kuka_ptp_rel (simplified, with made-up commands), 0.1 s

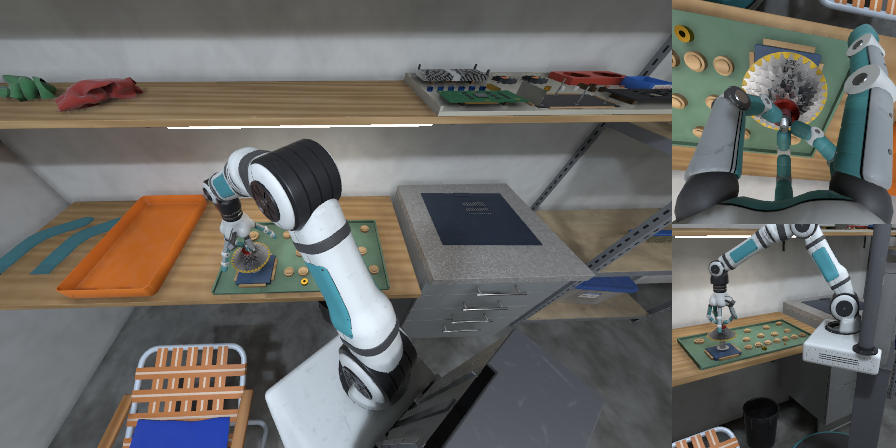R joints -10 25 98 0 57 0, 597 96 163, 0 0 -100, 98 17 0, 17, tips 0 -17 133, 97 -32 141, 9 13 133, -10 14 133, -96 -31 141. Torso joints 632. Base. Camera 8 139 781, 57 -42 -71, -59 -81 0

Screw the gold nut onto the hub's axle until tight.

GRIP(29.8)
SET_thumb({thumb_x 0.0, thumb_y -1.8, thumb_z -1.0})
SET_index({index_x 2.7, index_y -1.2, index_z -2.4})
SET_middle({middle_x 0.4, middle_y 1.6, middle_z -1.1})
SET_ring({ring_x -1.5, ring_y 1.8, ring_z -1.0})
SET_little({little_x -1.8, little_y -1.3, little_z -1.4})
